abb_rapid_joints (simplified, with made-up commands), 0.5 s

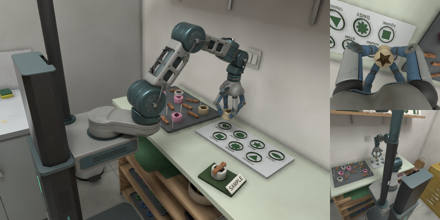R joints 47 -44 32 87 0 61 -65, 610 -144 135, 0 0 -100, 46 89 0, 49, tips 0 -38 157, 33 0 157, 0 30 157, -34 0 157. Torso joints 590. Base. Camera -273 -868 713, 51 72 -47, 82 -57 3
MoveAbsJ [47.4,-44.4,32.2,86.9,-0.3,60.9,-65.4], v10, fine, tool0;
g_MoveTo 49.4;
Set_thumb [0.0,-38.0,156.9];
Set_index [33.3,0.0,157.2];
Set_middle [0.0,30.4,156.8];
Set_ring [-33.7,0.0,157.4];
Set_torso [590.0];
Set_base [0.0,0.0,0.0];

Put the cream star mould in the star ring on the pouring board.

MoveAbsJ [46.7,-30.4,47.3,61.8,0.4,70.7,-76.5], v300, fine, tool0;
g_MoveTo 34.7;
Set_thumb [0.0,-25.6,153.0];
Set_index [13.3,-1.0,149.2];
Set_middle [0.0,12.7,149.3];
Set_ring [-12.7,-1.0,149.4];
Set_base [0.2,0.0,0.0];
